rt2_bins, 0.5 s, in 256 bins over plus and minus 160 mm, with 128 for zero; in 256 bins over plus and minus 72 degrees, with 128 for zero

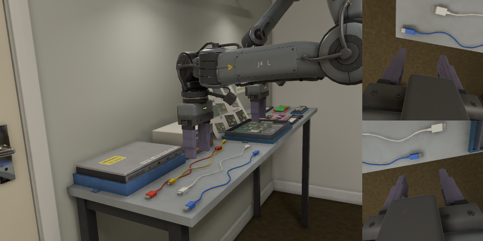R 345 -300 142, 0 0 -100, 0 -100 0, 60. L 345 166 142, 0 0 -100, 0 -100 0, 60. Base. Camera -48 851 374, 53 -83 -19, -85 -53 -6

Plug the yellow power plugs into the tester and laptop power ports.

0 128 128 128 128 128 128 92 128 128 128 128 128 128 92 179 98 128
